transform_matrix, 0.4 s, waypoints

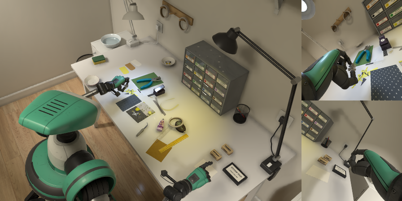R 546 -350 151, 67 -1 -75, 75 1 67, 0, tips 32 78 94, 29 110 122, 5 40 64, -10 37 59, -22 37 54. L 593 463 75, 52 13 -85, -80 -29 -53, 11, tips 18 -29 106, 18 -65 108, 6 -44 66, -10 -41 59, -21 -40 53. Camera -10 -714 1280, 39 58 -72, 83 -56 0
right matrix: -0.004 0.746 0.666 0.546 1.000 0.012 -0.007 -0.350 -0.013 0.666 -0.746 0.151; gripper: 0.000; thumb: 0.032 0.078 0.094; index: 0.029 0.110 0.122; middle: 0.005 0.040 0.064; ring: -0.010 0.037 0.059; little: -0.022 0.037 0.054
left matrix: 0.317 -0.796 0.516 0.593 -0.948 -0.290 0.134 0.463 0.042 -0.531 -0.846 0.075; gripper: 0.011; thumb: 0.018 -0.029 0.106; index: 0.018 -0.065 0.108; middle: 0.006 -0.044 0.066; ring: -0.010 -0.041 0.059; little: -0.021 -0.040 0.053

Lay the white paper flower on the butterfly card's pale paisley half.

right matrix: -0.004 0.746 0.666 0.546 1.000 0.011 -0.007 -0.350 -0.013 0.666 -0.746 0.151; thumb: 0.033 0.078 0.094; ring: -0.010 0.037 0.060
left matrix: 0.233 -0.955 0.181 0.617 -0.967 -0.247 -0.059 0.320 0.101 -0.162 -0.982 0.051; gripper: 0.008; thumb: 0.018 -0.030 0.105; index: 0.018 -0.062 0.106; middle: 0.006 -0.044 0.067; little: -0.021 -0.040 0.054
